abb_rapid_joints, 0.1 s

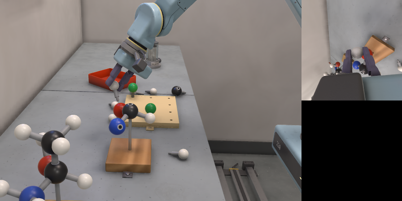R joints 13 31 7 104 35 19 10, 659 -30 182, 54 18 -82, -68 -48 -56, 24. Torso joints 482. Base. Camera 554 819 475, 0 -93 -37, -100 -1 3
MoveAbsJ [12.7,31.3,7.3,103.9,34.7,19.3,10.2], vmax, fine, tool0;
g_MoveTo 24.4;
Set_torso [482.1];
Set_base [0.0,0.0,0.0];

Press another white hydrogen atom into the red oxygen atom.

MoveAbsJ [13.0,31.5,8.1,104.6,35.3,18.1,9.8], vmax, fine, tool0;
g_MoveTo 0.0;
